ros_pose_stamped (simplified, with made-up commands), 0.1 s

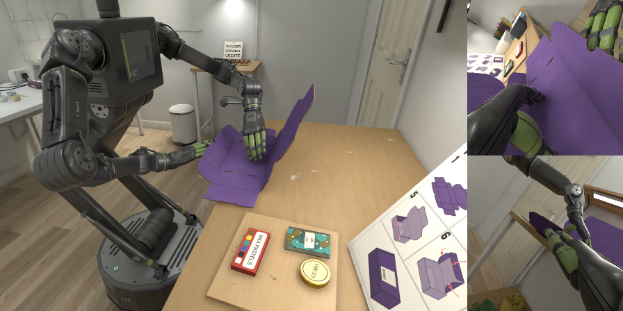R 294 -34 735, 47 45 -76, 55 52 65, 27, tips 55 104 74, 27 143 97, 5 149 106, -17 138 105, -39 122 86. L 481 13 797, 23 -1 -97, -9 100 -3, 96, tips 13 15 121, 20 -103 125, 4 -107 125, -12 -107 121, -28 -104 102. Base. Camera 636 -812 1241, -24 84 -48, 97 26 -1
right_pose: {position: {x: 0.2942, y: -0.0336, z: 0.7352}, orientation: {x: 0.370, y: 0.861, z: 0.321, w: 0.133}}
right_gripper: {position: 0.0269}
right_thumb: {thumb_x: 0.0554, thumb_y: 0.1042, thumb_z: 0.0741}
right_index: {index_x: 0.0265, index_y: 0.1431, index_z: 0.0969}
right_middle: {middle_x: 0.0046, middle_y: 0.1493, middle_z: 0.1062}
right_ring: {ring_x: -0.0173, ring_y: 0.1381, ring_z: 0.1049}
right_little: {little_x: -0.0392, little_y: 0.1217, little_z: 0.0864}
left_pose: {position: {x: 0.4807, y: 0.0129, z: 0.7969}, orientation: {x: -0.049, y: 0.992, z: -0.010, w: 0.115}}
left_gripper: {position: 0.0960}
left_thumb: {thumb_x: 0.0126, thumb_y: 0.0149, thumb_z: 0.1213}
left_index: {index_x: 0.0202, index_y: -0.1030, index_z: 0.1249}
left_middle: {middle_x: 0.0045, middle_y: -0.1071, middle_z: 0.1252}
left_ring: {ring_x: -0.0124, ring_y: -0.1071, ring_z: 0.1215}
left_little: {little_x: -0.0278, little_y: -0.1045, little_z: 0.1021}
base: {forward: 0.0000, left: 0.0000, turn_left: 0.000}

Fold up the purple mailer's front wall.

right_pose: {position: {x: 0.3079, y: -0.0215, z: 0.7630}, orientation: {x: 0.446, y: 0.847, z: 0.256, w: 0.136}}
right_gripper: {position: 0.0290}
right_thumb: {thumb_x: 0.0561, thumb_y: 0.1037, thumb_z: 0.0741}
right_index: {index_x: 0.0266, index_y: 0.1428, index_z: 0.0971}
right_middle: {middle_x: 0.0041, middle_y: 0.1541, middle_z: 0.1009}
right_ring: {ring_x: -0.0174, ring_y: 0.1464, ring_z: 0.0957}
right_little: {little_x: -0.0402, little_y: 0.1228, little_z: 0.0853}
left_pose: {position: {x: 0.4779, y: 0.0162, z: 0.7806}, orientation: {x: -0.049, y: 0.993, z: -0.002, w: 0.109}}
left_gripper: {position: 0.0890}
left_thumb: {thumb_x: 0.0189, thumb_y: 0.0079, thumb_z: 0.1231}
left_index: {index_x: 0.0219, index_y: -0.0915, index_z: 0.1273}
left_middle: {middle_x: 0.0044, middle_y: -0.1069, middle_z: 0.1252}
left_ring: {ring_x: -0.0122, ring_y: -0.1073, ring_z: 0.1216}
base: {forward: 0.0001, left: 0.0000, turn_left: 0.000}
